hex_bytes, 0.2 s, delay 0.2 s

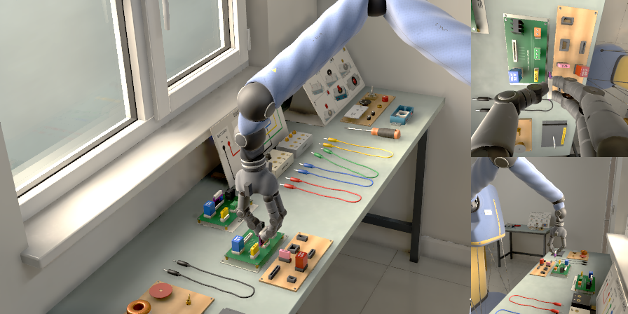R 14 998 1519, 8 100 -4, 87 -9 -48, 1, tips 0 -12 176, 15 12 178, -15 13 178. Camera 1110, -3 46 89, 100 6 0

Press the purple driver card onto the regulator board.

91167F84D800800800FFF800800800800800800800800800
